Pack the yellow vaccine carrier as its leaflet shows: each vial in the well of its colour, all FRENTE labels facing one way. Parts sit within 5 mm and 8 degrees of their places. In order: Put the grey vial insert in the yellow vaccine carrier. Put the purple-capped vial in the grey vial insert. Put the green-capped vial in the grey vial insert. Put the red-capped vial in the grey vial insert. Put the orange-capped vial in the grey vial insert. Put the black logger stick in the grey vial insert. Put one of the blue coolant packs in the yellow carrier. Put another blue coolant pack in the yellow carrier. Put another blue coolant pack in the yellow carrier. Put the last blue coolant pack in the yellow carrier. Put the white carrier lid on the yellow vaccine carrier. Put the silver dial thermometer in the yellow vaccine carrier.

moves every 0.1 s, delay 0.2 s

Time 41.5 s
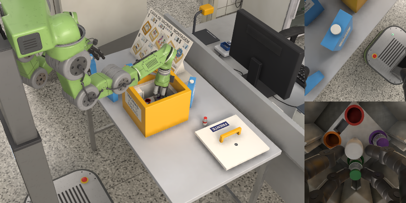C543 R513802591491600501528502596025t518480646i518521646m482513648r482486648e465730535 L430778619537592485464499407126t518574647i518426647m482426647r482574647e371755569

R499504499
R499505500
R499505500
R499505500
R499504499
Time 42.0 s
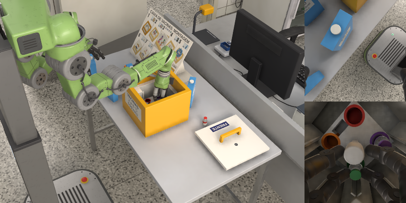C543 R513805591491600501528501596025t518480646i518521646m482513648r482486648e465731535 L430778619537592485464499407126t518574647i518426647m482426647r482574647e371755569

hold
R499501499
hold
hold
Rm500498499r500502499
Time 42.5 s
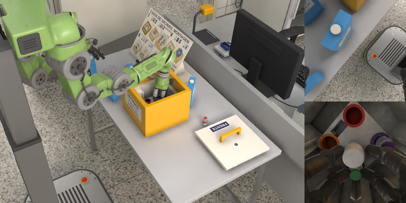C543 R513806591492600501528501596025t518480646i518520646m482513648r482487648e465732535 L430778619537592485464499407126t518574647i518426647m482426647r482574647e371755569

Rm500499500r500501500
Rt500499500i500501500m500501500r500499500
R499499499t500498500i500502500m500501500r500499500
R499492499t500497500i500504500m500502500r500498500
R500483499t500498500
R502469499501500499500t500501500i500502500
R504459497502502497500t500503500i500499500r500499499
R511454495507508491500i500497500m500505499r500496499
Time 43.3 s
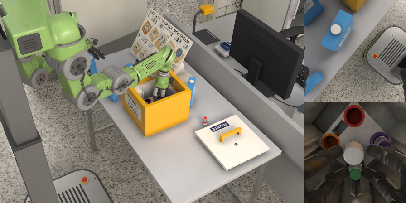C543 R513803591492600501528501596030t518477647i518523646m482516648r482483649e464731535 L430778619537592485464499407126t518574647i518426647m482426647r482574647e371755569

R519456492512514486500t500501500r500495498
R524464490515521484500m500504499r500496499
R525472490516525485500r500498499
R526480491517527488500m500500499
R527483491518527490500
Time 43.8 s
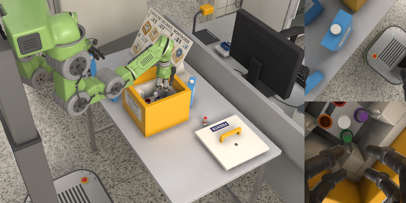C543 R520783589511598516543481588025t518480647i518521646m482521647r482479647e458730526 L430778619537592485464499407126t518574647i518426647m482426647r482574647e371755569

R529485491519528492500r500501500
R529487491519528493500
R531488490519528496500
R533489489518528499500
R536489490517529503500
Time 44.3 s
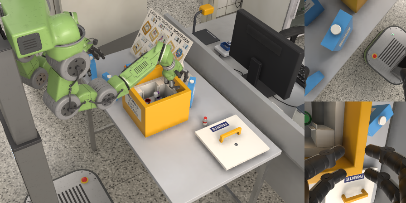C543 R535774585539586532572450548025t518480647i518521646m482520646r482479647e452734517 L430778619537592485464499407126t518574647i518426647m482426647r482574647e371755569

R538491490516530506500
R539495490515529508500
R539499489515529508500
R537505490514529510500
R533512491513529512500
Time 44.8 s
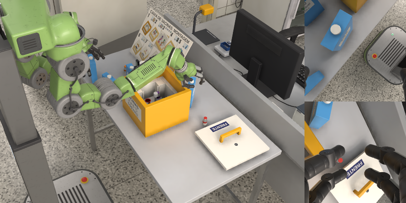C543 R555769579551579533586449492025t518480647i518521646m482520646r482480647e459733518 L430778619537592485464499407126t518574647i518426647m482426647r482574647e371755569

R528521492512529514500
R521530494512529515500
R512536496512528515500
R504541498511527514500
R500548499509524513500
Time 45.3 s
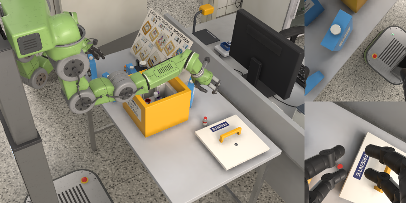C543 R571778575548584526576475440025t518480647i518521646m482520646r482480647e472728522 L430778619537592485464499407126t518574647i518426647m482426647r482574647e371755569

R499554500506520512500
R499554500503512509500e518507510
R498550500500505505500e516507509
R498540499e511507506 Le501501502
R498525499e506507504 Le500498501
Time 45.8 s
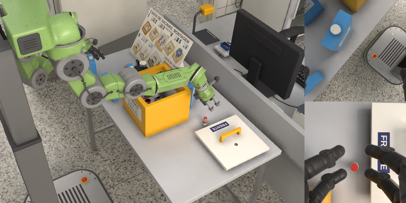C543 R572802575538590522550499413025t518480647i518521646m482520646r482480647e482728526 L430778619537592485464499407126t518574647i518426647m482426647r482574647e371755569

R498512499500499500500
R498504499
hold
hold
R499504501e503495502
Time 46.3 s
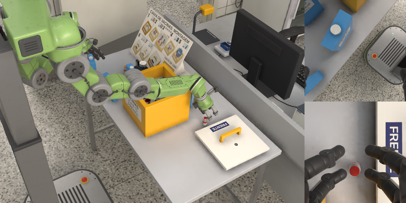C543 R572815574537591521549500413025t518480647i518521646m482520646r482480647e485731528 L430778619537592485464499407126t518574647i518426647m482426647r482574647e371755569

R499510501
R498513501
R498512500
R498507500
hold
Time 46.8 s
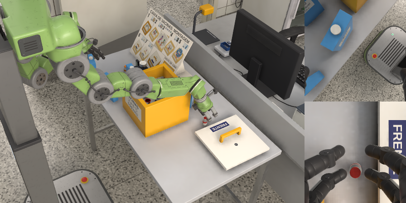C543 R572818575537591521550500413025t518480647i518521646m482520646r482480647e486730529 L430778619537592485464499407126t518574647i518426647m482426647r482574647e371755569

R499499499
R499499499
Rm500491500r500509500
hold
Rm500491500r500509500
Rm500492499r500508499
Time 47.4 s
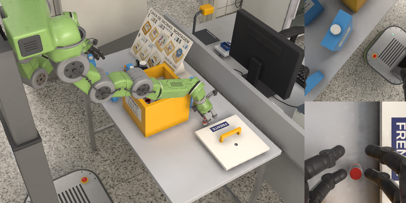C543 R572821575537591521550500413025t518480647i518521646m482519647r482481647e487731529 L430778619537592485464499407126t518574647i518426647m482426647r482574647e371755569

Rm500489499r500511498
Rm500489498r500512497
Rm500487496r500514496
Rm500483493r500516494
Rr500517493
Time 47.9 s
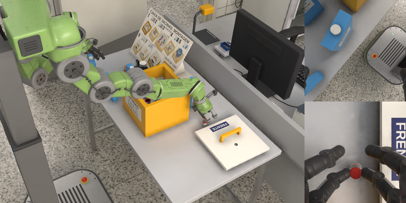C543 R572820575537591521550500413025t518480647i518521646m482514649r482486648e487731529 L430778619537592485464499407126t518574647i518426647m482426647r482574647e371755569

hold
hold
R499492500
R499482499
R499468497500501500500e488501493
